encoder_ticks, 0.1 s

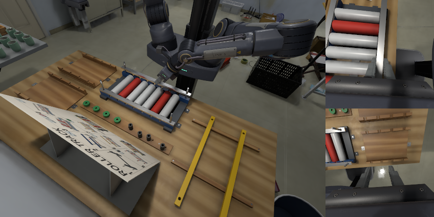R joints -22 15 -45 89 -9 74 -21, 423 -383 1062, 0 0 -100, 3 -100 0, 45. L joints 31 56 61 121 -66 40 -18, 374 3 884, 1 -52 -86, -100 -3 0, 17. Torso joints 505. Camera 878 279 1372, -57 -27 -77, -50 86 7
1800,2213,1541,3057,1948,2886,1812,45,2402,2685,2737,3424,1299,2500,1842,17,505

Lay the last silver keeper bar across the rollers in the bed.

1801,2214,1541,3059,1948,2883,1812,45,2400,2711,2710,3427,1252,2483,1862,0,507
